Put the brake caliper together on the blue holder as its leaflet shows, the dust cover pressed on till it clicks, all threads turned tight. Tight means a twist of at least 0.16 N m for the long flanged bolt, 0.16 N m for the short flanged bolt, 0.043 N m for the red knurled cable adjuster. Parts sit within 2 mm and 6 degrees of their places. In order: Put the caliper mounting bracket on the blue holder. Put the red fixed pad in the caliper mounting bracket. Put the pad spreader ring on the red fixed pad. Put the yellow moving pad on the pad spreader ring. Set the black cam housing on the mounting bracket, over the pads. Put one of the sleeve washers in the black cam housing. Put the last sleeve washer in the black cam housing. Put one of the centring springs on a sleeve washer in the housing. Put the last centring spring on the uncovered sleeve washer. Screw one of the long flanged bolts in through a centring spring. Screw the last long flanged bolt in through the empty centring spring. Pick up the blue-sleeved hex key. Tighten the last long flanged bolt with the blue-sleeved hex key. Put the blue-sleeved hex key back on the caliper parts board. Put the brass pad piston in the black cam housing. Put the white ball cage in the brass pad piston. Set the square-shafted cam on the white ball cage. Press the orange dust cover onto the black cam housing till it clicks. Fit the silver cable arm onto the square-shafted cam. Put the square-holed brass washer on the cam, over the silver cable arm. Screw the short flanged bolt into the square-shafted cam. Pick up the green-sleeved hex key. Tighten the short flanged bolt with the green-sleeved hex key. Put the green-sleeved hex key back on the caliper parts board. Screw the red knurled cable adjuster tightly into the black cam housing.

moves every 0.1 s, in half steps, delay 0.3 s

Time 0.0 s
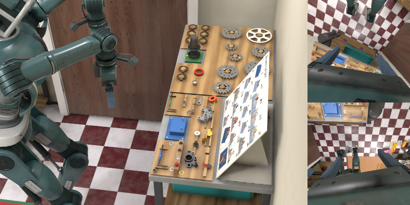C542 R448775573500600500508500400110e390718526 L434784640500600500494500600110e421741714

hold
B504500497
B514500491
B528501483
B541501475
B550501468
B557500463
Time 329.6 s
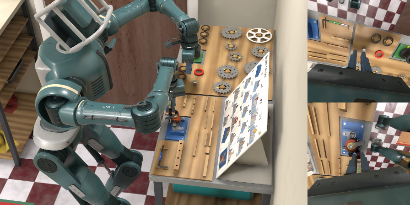C542 R496838619501600500400501491012e478777546 L517831668499600500519500598013e484785735

R502500500500608498500
R502500500500608500500e498484502
R502500500500610500500
R502500500500610498500
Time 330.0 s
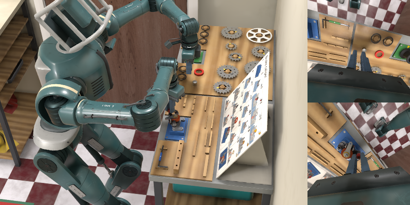C542 R495838619501600500426501567012e478776546 L517831668499600500519500598013e484785735

R502500500500610498500
R502500500500608498500
R502500500500608500500
R502500500500608500500e496482503
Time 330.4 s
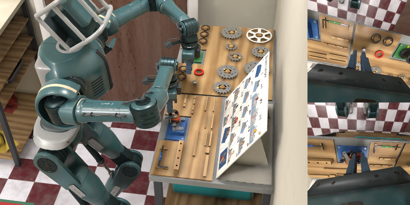C542 R495838619501600500500500600012e477773546 L517831668499600500519500598013e484785735

R500500500500610500500
R500500498500610498500
R500500498500600500510
R502500498500562500506
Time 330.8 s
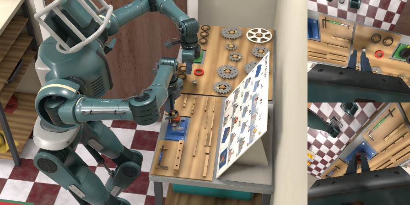C542 R495838619501600500574500568013e477770547 L517831668499600500519500598013e484785735

R500500500500522500500
hold
R500500502500492500500
R500498500500452500500
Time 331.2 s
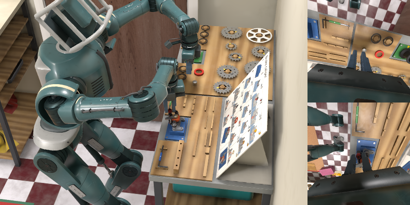C542 R496838619501600499599499515019e476767548 L517831668499600500519500598013e484785735

R500498500500412500500
R500500500500396500500
R500500500500392500500
R500500500500390500500
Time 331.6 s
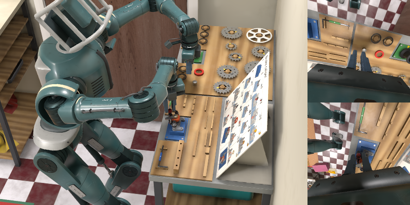C542 R495838619501600500592499539019e476768548 L517831668499600500519500598013e484785735

R500500500500392500500
R500500500500392500500e502508502
R502500500500392498500
R500502500500392498500
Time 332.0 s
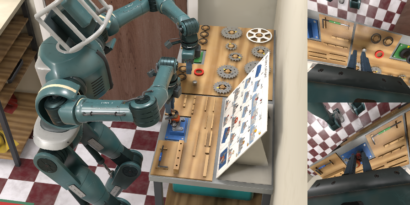C542 R495838619501600500534500594019e477771547 L517831668499600500519500598013e484785735

R500502500500390500500
R500500500500390500500
R500500500498392500500
R500500500498392500500
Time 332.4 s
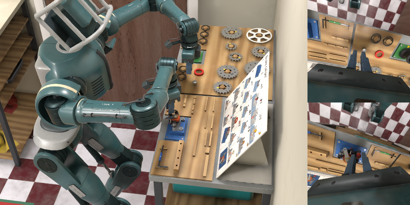C542 R495838619501600500454501589019e477774546 L517831668499600500519500598013e484785735

R500500502500392500500
R500500500500392500500
R500500498500392500500
R500500500500390500500e500502500
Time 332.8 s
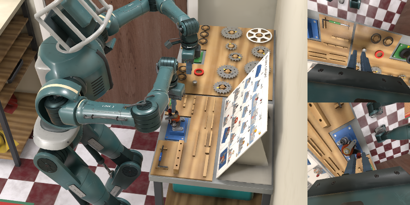C542 R496838619501600500403501526019e478776546 L517831668499600500519500598013e484785735

R500500500500390500500
R500500502500392500500
R500500500500392500500
R500500500498390500500
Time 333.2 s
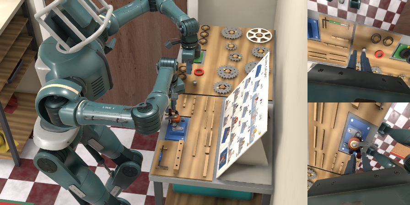C542 R496838619501600500416501446019e478778546 L517831668499600500519500598013e484785735

R500500500498398500500
R500500500500438500500
R500500500500480500500
hold
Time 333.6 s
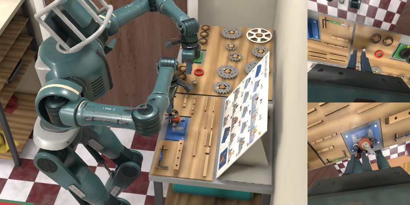C542 R496838619501600500483500402019e478780546 L517831668499600500519500598013e484785735

hold
R500500500500500500488
hold
hold
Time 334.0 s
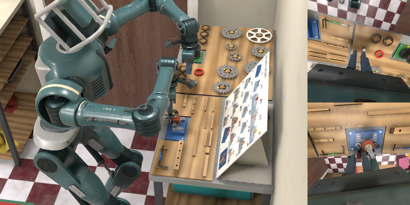C542 R496838619501600500500500400019e478780546 L517831668499600500519500598013e484785735

hold
R500500500500526500500
R500502500500570500500
R500502500500598500500
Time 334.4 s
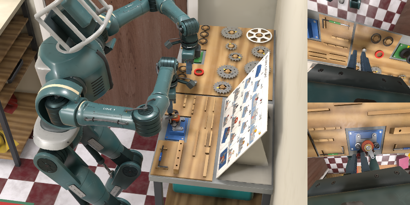C542 R496838619501600500501500400013e478780546 L517831668499600500519500598013e484785735

R500502500500606500500e498486498
R500502500500608500500
R500502500500610500500
R500502500502610500500
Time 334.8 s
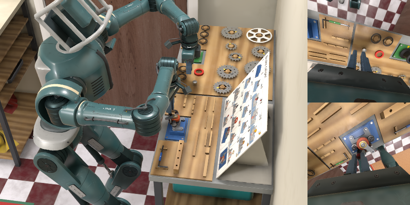C542 R496838619501600500448500414013e478780546 L517831668499600500519500598013e484785735

R500502500502608500500
R500502502500608500500
R500502502500608500500
R500502502500608500500
